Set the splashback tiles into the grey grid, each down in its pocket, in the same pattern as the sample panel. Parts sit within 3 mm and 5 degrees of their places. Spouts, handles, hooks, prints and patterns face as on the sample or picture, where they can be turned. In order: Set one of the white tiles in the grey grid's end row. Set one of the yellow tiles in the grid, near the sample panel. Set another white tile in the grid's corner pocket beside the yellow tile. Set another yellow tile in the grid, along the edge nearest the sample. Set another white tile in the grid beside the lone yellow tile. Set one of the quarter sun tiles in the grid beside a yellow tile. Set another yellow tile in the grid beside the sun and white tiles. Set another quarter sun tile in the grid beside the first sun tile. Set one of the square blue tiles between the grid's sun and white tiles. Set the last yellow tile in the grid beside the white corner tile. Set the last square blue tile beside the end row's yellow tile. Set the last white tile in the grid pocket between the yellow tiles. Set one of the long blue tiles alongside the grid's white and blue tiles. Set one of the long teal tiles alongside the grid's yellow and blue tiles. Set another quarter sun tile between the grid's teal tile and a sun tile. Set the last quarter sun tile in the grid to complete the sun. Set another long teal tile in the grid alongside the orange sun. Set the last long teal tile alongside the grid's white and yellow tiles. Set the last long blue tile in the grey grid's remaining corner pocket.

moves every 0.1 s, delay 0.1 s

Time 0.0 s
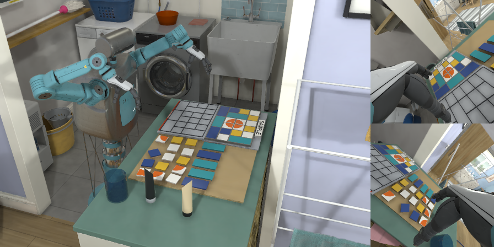C531 R433687619500600500595500469096t515488623i521606624m504606625e343666620 L517688708500600500405500531096t515512623i521394624m504394625e486668784

hold
L500499500
R500501500 L500498500
Re499497499 L500495500e502502497
Re498495498 L499492500e503502496
Re498493498 L499491500e502499497
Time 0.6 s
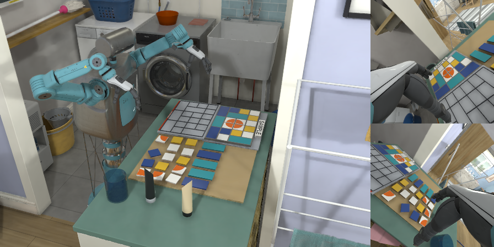C531 R433687619500600500595500469096t515488623i521606624m504606625e343666619 L517687709500600500405500531096t515512623i521394624m504394625e486668783

R500501500e498493498 L499490500e500496497
Re497492498 L500487500e499493497
Re497490497 L500485500e499491497
Re496489497 L500483500e498489497
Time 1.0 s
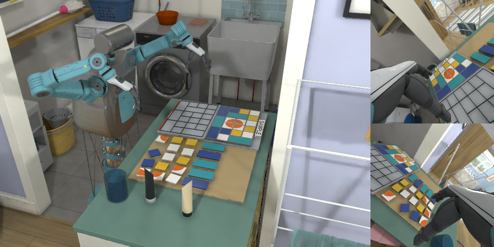C531 R433687619500600500595500469096t515488623i521606624m504606625e341663619 L517683709500600500405500531096t515512623i521394624m504394625e487666782

Re496488497 L500482500e498487497
R500501500e496487497 L500481500e497486497
Re496485497 L500479500e497484497
Re496484498 L500478500e497483497
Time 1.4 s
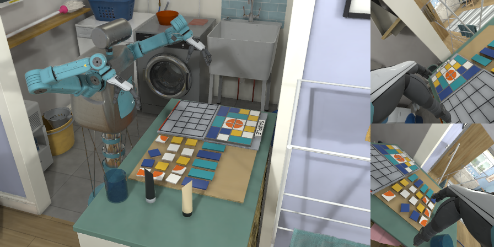C531 R433687619500600500595500469096t515488623i521606624m504606625e340658617 L517676709500600500405500531096t515512623i521394624m504394625e486661781

Re496484498 L500478500e497483497
Re497484498 L500478500e497483496
Re497483498 L500477500e497483496
Re498482498 L500477500e497482496
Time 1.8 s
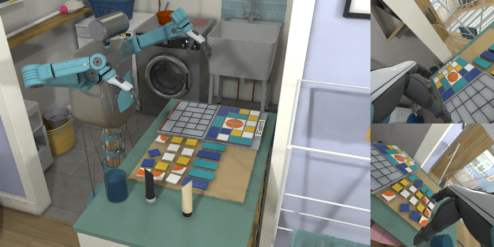C531 R433687619500600500595500469096t515488623i521606624m504606625e338651616 L517666709500600500405500531096t515512623i521394624m504394625e484654779

Re498481498 L500477500e497482496
Re498481498 L501477500e497482496
R500500500e499481498 L501478500e497482497
Re499481498 L500479499e498482497
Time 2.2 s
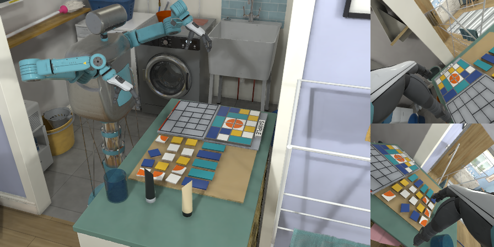C531 R433687619500600500595500469096t515488623i521606624m504606625e337643616 L517655709500600500405500531096t515512623i521394624m504394625e483646777

Re500481498 L500480500e498483497
Re500482498 L500481500e498484497
Re501483497 L501483500e499486498
R500499500e501485497 L500484500e499487497
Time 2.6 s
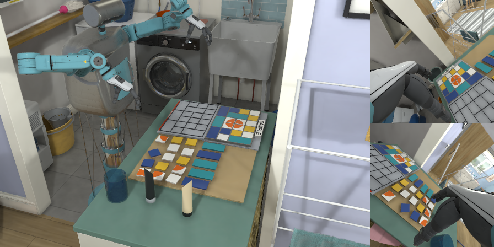C531 R433687619500600500595500469096t515488623i521606624m504606625e337636615 L517647709500600500405500531096t515512623i521394624m504394625e482639776

Re501487498 L500486500e499490497
Re501490498 L500488500e499492497
Re501492498 L501489500e499493497
L500492500e500495496
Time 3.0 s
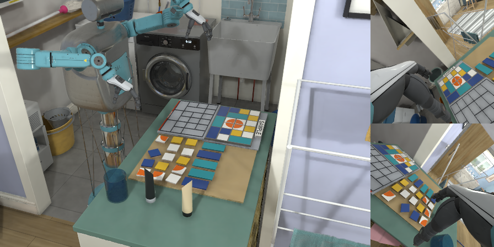C531 R433687619500600500595500469096t515488623i521606624m504606625e338630614 L517641709500600500405500531096t515512623i521394624m504394625e482634775

R500499500 L500494500e500498496
Le500500497
hold
hold
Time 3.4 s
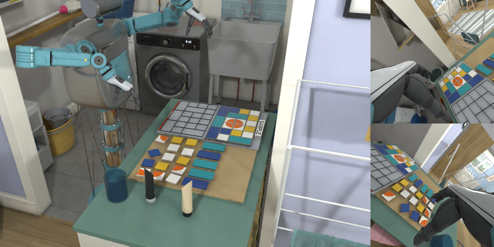C531 R433687619500600500595500469096t515488623i521606624m504606625e338628613 L517639709500600500405500531096t515512623i521394624m504394625e481633774

hold
B500501502
B499504513
B498509531
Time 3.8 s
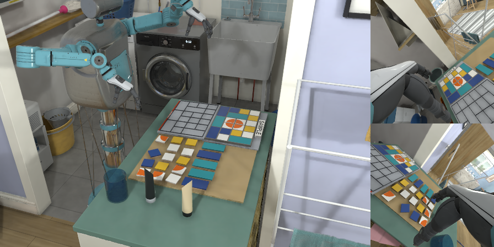C531 R433687619500600500595500469096t515488623i521606624m504606625e339628613 L517639709500600500405500530096t515512623i521394624m504394625e481634774

B497515548
B496518558
B496519560
B496517555
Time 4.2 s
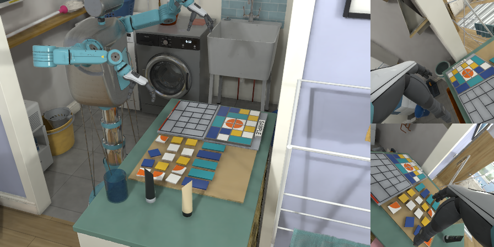C531 R451686635500600500599500484096t515488623i521606624m504606625e355628614 L520639736500600500401500516096t515512623i521394624m504394625e476633792

B497513542
B498507525
hold
hold
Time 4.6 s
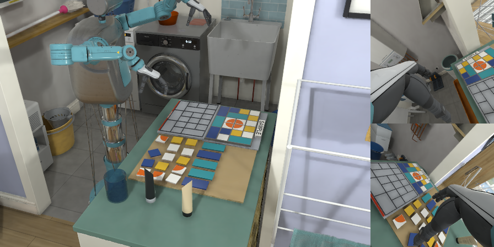C531 R462686648500600500600500495096t515488623i521606624m504606625e372628617 L520639757500600500400500505096t515512623i521394624m504394625e468634809

hold
hold
hold
hold
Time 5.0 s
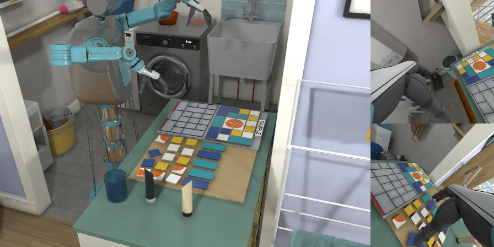C531 R461687647500600500600500494096t515488623i521606624m504606625e371628617 L520639755500600500400500505096t515512623i521394624m504394625e468633809

hold
hold
R503509498500501500500t500505501i500495501m500495500
R507520496500503500500t500510501i500490501m500489500
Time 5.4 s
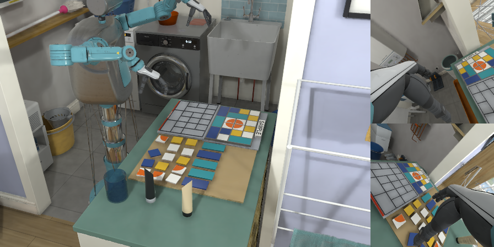C531 R461687647500600500600500494096t515488623i521605624m504606625e371628617 L520639755500600500400500505096t515512623i521394624m504394625e468633809

R511534493500504500500t500511501i500488501m500488500
R515544490500505500500t500512500i500488500m500488500
R519553488500506500500t500506500i500497500m500498500
R521558487500506500500t500509500i500495500m500497500
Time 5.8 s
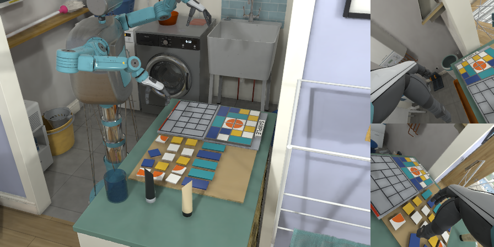C531 R466702643500600500599500488074t515502624i521590626m504592625e378634614 L520639755500600500400500505096t515512623i521394624m504394625e468633809

R521559487500506500500t500503500i500499500m500498500
R521558487500506500500t500503500i500496500m500495500
R521556487499506499500t500501500i500497500m500495500
R521553486499506499500t500508500i500496500m500498500
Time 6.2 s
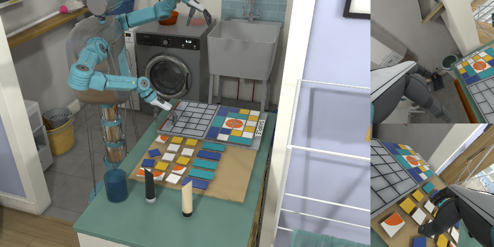C531 R474723639499600501598501481068t515507624i521588626m504590625e389650611 L520639755500600500400500505096t515512623i521394624m504394625e468633809

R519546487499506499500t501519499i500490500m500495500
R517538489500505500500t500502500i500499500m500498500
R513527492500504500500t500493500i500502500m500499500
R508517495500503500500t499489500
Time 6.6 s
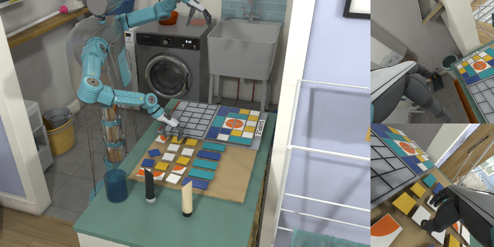C531 R482744633500600501596501472052t516516624i521582626m504585625e396666613 L520639755500600500400500505096t515512623i521394624m504394625e468633809

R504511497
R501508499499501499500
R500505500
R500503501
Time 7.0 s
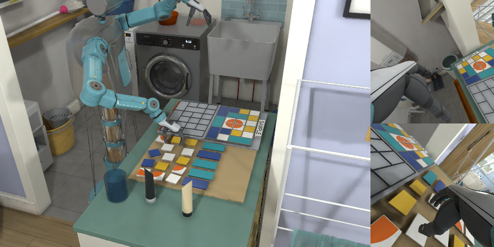C531 R484749632500600500595500470063t515508624i521585626m504585625e398671614 L520639755500600500400500505096t515512623i521394624m504394625e468633809

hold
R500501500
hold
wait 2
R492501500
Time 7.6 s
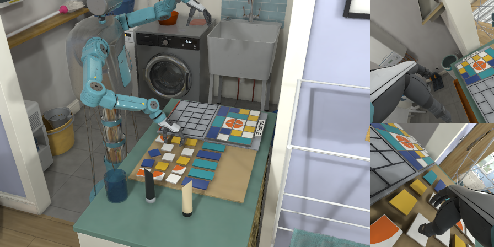C531 R484750632500600500595500470063t515508624i521585626m504585625e398672614 L520639755500600500400500505096t515512623i521394624m504394625e468633809

R484503500
R481504500500499500500
R483503501
R490503501
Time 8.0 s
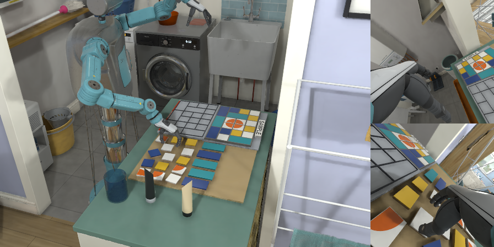C531 R480750632500600500595500470063t515508624i521585626m504585625e396669613 L520639755500600500400500505096t515512623i521394624m504394625e468633809

R496503500
R500503500
hold
R500501500
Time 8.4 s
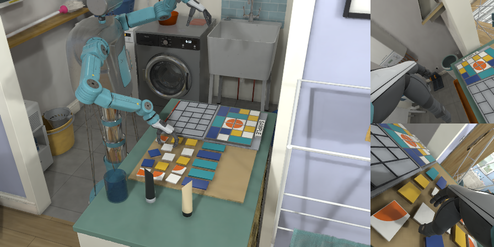C531 R476751632500600500596500471063t515508624i521585626m504585625e394668613 L520639755500600500400500505096t515512623i521394624m504394625e468633809

hold
hold
R500507500
R500512501
R500511501
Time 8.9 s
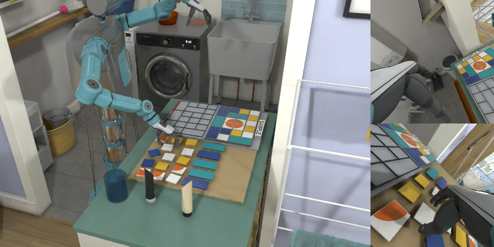C531 R476753632500600500596500471063t515508624i521585626m504585625e395668613 L520638755500600500400500505096t515512623i521394624m504394625e468633809

R500507500
R500506500
R500505500
R500503500
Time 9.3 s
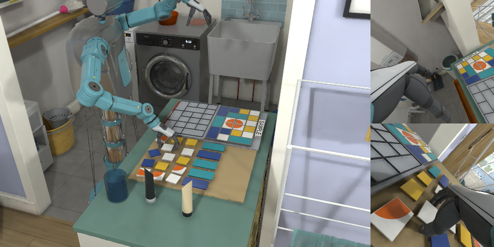C531 R476756632500600500596500471063t515508624i521585626m504585625e395671614 L520639755500600500400500505096t515512623i521394624m504394625e468633809

hold
Ri500501500m500501500
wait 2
R500499500
R500498499
R500498499
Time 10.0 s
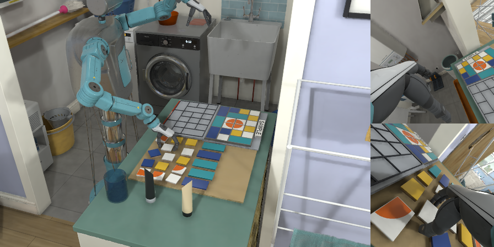C531 R476757633500600500596500471063t515508624i521586626m504586625e395671614 L520639755500600500400500505096t515512623i521394624m504394625e468633809

hold
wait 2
Rt500506500i500495500m500494500
Rt500512500i500490500m500489500
Ri500489500m500489500
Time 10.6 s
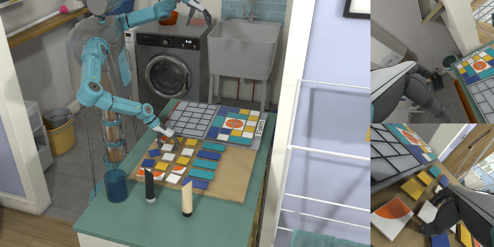C531 R476756632500600500596500471061t515509624i521585626m504585625e395671613 L520639755500600500400500505096t515512623i521394624m504394625e468633809

Rt500503500i500499500m500500499
Rt501508499i500498499m500500499
Rt501515498i500495499m500498499
R500496500i500492499
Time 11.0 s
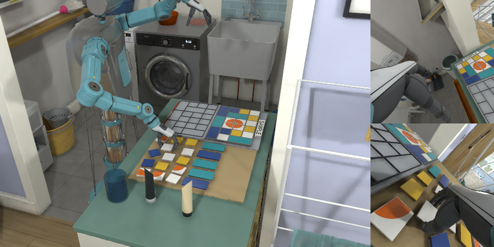C531 R476756632500600500596500471051t515514624i521580626m504580625e395671613 L520638755500600500400500505096t515512623i521394624m504394625e468633809

R500489500t501516498i500489499m500493499
R502482505m500492499
R504480513
R507480524499500499500
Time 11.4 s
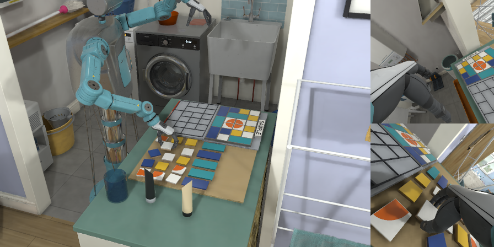C531 R476754632500600500596500471049t515516624i521580625m504580625e395669613 L520639755500600500400500505096t515512623i521394624m504394625e468633809

R511482536498501497500
R513488547497501497500e519526510
R515494555497501497500
R516498555498501497500
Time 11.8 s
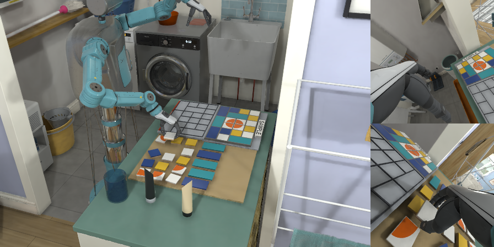C531 R480746644503600498595497470049t515515624i521579625m504579625e399674615 L520638755500600500400500505096t515512623i521394624m504394625e468633809

R515500550498502497500
R512500540498501497500
R508501528498501498500
R504504516
